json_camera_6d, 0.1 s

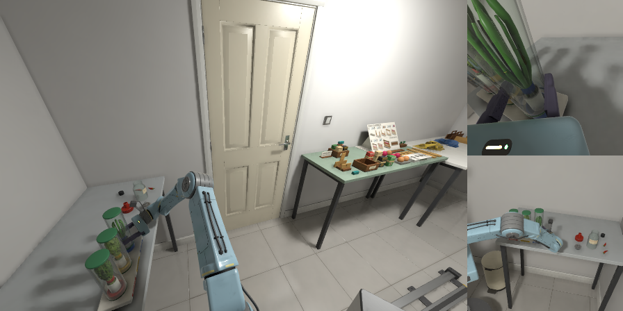R -480 331 664, -65 39 -65, -76 -29 58, 55. Base. Camera 1541, 0 -90 -43
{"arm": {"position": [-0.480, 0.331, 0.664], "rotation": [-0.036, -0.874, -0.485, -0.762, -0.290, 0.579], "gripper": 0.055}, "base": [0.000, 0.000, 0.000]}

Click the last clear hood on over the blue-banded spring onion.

{"arm": {"position": [-0.480, 0.331, 0.665], "rotation": [-0.037, -0.874, -0.485, -0.762, -0.289, 0.580], "gripper": 0.044}, "base": [0.000, 0.000, 0.000]}
